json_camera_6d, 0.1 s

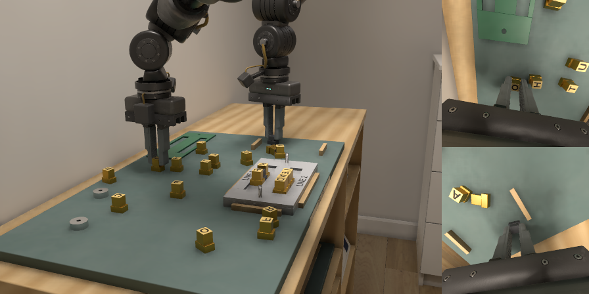R 122 -32 1046, 2 96 28, -77 -16 62, 15. L -123 21 888, 2 96 28, 89 11 -44, 15. Base. Camera 307, -3 -96 -28
{"right": {"position": [0.122, -0.032, 1.046], "rotation": [-0.643, 0.229, -0.731, -0.766, -0.164, 0.622], "gripper": 0.015}, "left": {"position": [-0.123, 0.021, 0.888], "rotation": [0.458, -0.257, 0.851, 0.889, 0.110, -0.445], "gripper": 0.015}, "base": [0.000, 0.000, 0.000]}

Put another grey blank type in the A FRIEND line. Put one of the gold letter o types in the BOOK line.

{"right": {"position": [0.122, -0.034, 1.046], "rotation": [-0.643, 0.229, -0.730, -0.765, -0.164, 0.623], "gripper": 0.000}, "left": {"position": [-0.124, 0.019, 0.889], "rotation": [0.458, -0.257, 0.851, 0.889, 0.110, -0.445], "gripper": 0.000}, "base": [0.000, 0.000, 0.000]}
